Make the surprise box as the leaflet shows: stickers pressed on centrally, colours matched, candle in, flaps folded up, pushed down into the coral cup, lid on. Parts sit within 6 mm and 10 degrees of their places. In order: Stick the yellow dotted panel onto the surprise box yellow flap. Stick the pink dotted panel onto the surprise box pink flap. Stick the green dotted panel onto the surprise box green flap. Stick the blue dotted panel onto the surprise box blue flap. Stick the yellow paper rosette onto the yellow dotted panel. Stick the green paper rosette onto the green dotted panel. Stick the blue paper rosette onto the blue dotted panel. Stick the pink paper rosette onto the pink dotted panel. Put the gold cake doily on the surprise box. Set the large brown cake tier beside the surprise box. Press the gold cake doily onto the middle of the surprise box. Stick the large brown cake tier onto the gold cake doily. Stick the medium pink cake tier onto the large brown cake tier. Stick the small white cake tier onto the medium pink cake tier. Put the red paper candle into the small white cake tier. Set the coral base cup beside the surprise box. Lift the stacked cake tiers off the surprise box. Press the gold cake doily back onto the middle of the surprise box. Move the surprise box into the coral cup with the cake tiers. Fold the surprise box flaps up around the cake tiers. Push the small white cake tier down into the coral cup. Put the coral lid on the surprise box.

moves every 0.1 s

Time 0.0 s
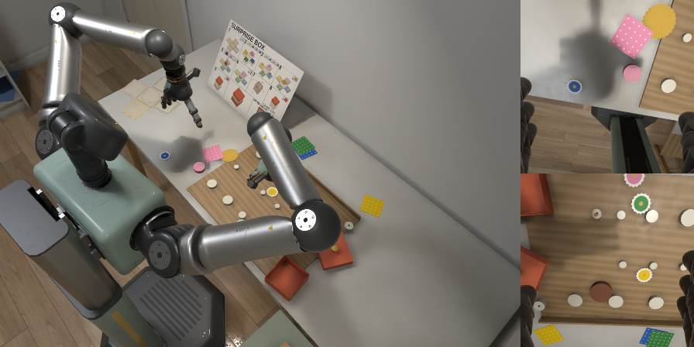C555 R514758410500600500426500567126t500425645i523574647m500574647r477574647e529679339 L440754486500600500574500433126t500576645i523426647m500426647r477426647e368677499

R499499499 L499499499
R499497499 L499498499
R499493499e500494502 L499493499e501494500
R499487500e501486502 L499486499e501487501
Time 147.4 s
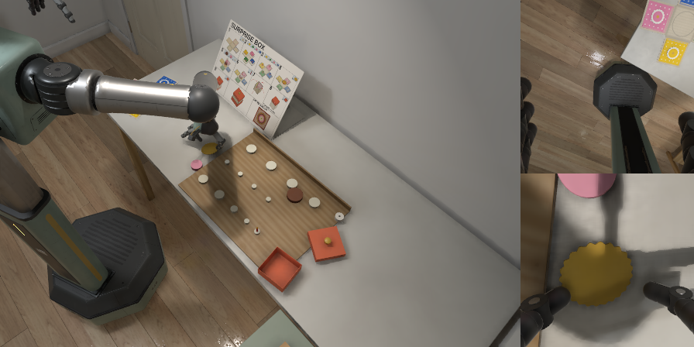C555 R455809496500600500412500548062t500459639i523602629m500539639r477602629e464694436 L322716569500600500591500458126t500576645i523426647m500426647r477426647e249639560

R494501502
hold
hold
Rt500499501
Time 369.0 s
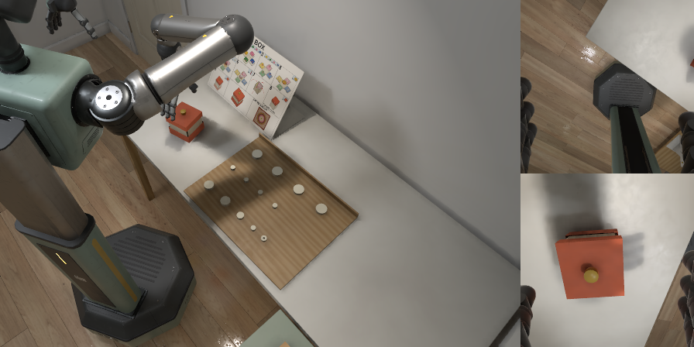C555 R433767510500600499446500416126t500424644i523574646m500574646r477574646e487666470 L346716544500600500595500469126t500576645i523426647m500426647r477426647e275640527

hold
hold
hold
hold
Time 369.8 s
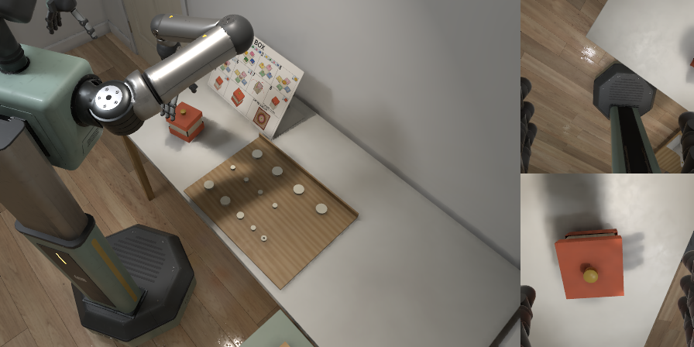C555 R433767510500600499446500416126t500424644i523574646m500574646r477574646e487666470 L346716544500600500595500469126t500576645i523426647m500426647r477426647e275640527

done
